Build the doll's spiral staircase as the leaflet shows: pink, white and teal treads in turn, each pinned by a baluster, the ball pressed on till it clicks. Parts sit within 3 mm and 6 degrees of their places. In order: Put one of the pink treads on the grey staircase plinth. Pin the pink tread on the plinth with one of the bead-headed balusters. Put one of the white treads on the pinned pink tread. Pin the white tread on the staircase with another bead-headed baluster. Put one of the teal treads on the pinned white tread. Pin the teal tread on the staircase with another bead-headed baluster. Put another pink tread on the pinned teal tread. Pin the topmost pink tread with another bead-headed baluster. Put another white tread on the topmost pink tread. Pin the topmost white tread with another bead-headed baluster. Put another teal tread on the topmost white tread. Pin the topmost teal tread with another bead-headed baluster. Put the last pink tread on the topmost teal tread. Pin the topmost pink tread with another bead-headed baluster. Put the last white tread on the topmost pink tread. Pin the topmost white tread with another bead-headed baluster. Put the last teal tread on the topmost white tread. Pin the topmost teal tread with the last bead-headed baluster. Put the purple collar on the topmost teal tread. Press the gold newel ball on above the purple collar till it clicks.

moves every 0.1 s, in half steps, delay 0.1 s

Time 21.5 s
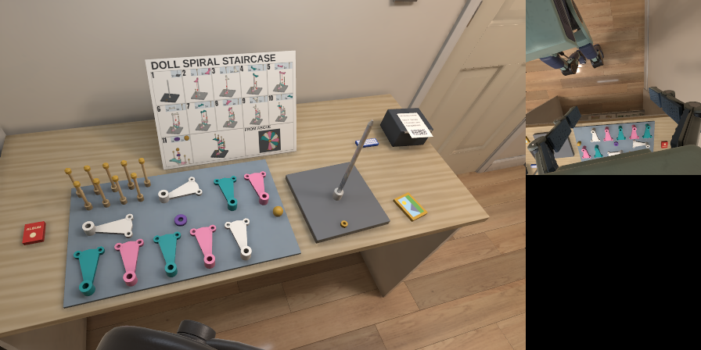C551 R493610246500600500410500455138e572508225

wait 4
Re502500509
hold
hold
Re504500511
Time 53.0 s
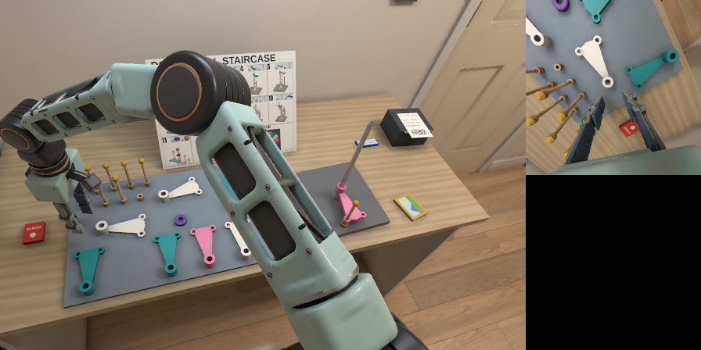C551 R412676351500600500495500400042e487567327

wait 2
R500488500
R502476501
R506468500
R512468501e518480503
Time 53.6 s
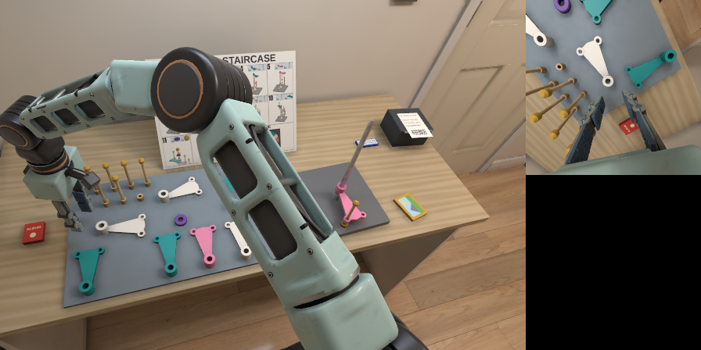C551 R413673351500600500495500400042e488566327

R524484502500502500500e525484509
R534506503
R530520504498502499500
R520528501498502499500
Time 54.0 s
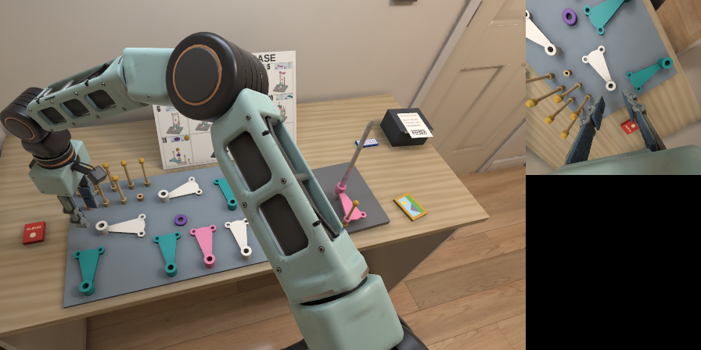C551 R418670352500600501494500400042e493562328

R508528500
R502518501
hold
R500502500
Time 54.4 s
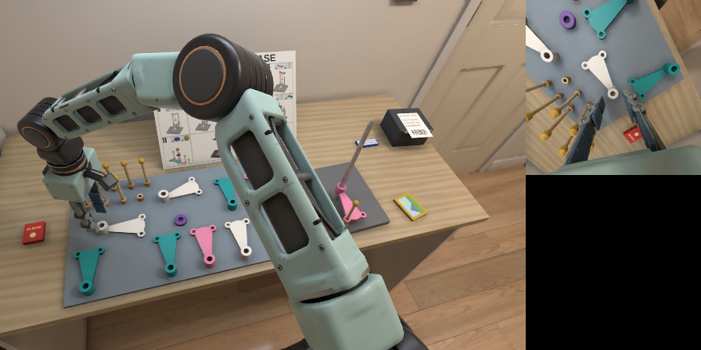C551 R420675352500600500493500400042e493563330

hold
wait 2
R498510499
R498520499
R500530500
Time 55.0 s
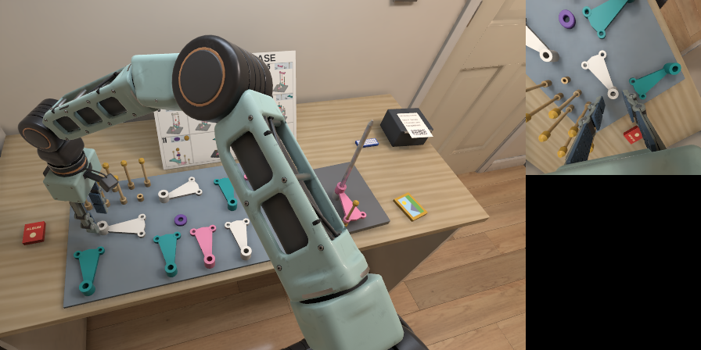C551 R420676352500600500493500400042e493564330

R502534501
R500526500
R500516500
R500506500
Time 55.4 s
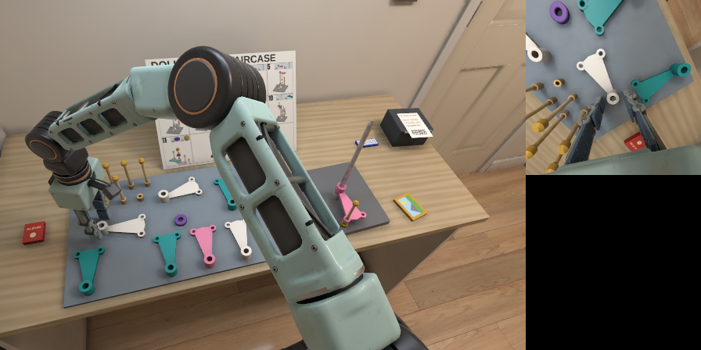C551 R420683352500600500493500400042e491568330

hold
R500500500500500500479
hold
hold
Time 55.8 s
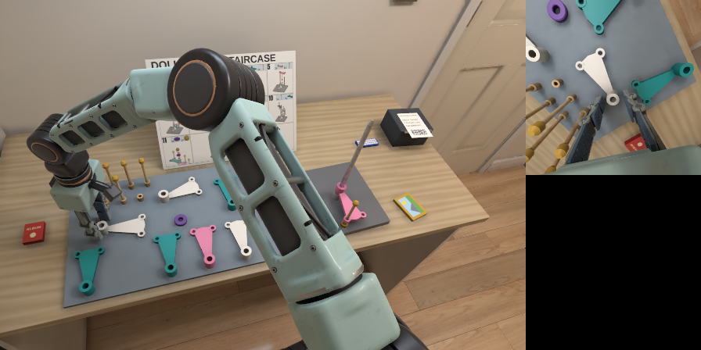C551 R420684352500600500493500400041e491568330

hold
hold
hold
R500500500500500500495
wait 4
R500486500
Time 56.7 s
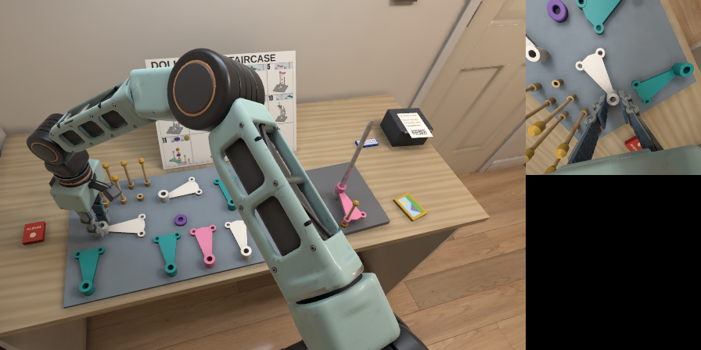C551 R420684352500600500493500400025e491568330

R504470501
R523452506500504500500
R547440510500510500500
R572430517500514500500
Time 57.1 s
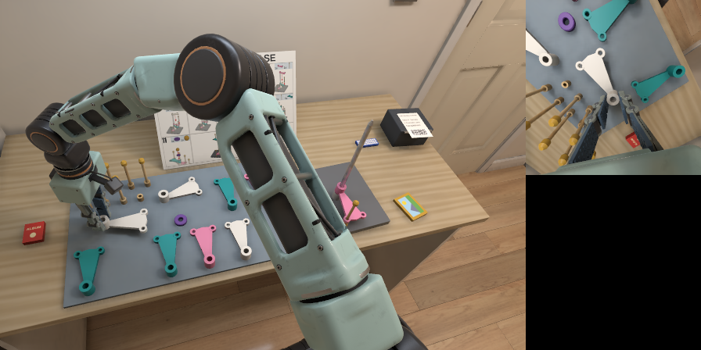C551 R424676353500600500491500400025e494563330

R592432520499516498500e579434498
R603438525499518498500
R607442526498520499500
R607444524498520499500
